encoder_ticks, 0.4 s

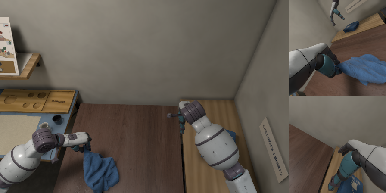R joints 89 74 -31 109 -115 86 -143, 721 -500 237, 0 0 -100, 98 -21 0, 119, tips 21 -14 152, 30 130 154, 6 130 155. L joints 89 39 -41 123 72 -77 3, 649 19 159, 9 -14 -99, -44 88 -17, 0, tips 22 -45 154, 31 -64 155, 4 -58 153. Torso joints 271. Base. Camera 55 -253 1218, 66 -5 -75, -10 -100 -2
3066,2891,1699,3293,737,3025,425,119,21,-14,152,30,130,154,6,130,155,3060,2493,1581,3452,2869,1175,2083,0,22,-45,154,31,-64,155,4,-58,153,271,0,0,2048

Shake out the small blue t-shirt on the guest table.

3066,2891,1699,3293,737,3025,425,119,21,-14,152,30,130,154,6,130,155,3089,2480,1627,3463,2876,1192,2126,0,25,-82,139,28,-38,143,7,-50,149,271,0,0,2048
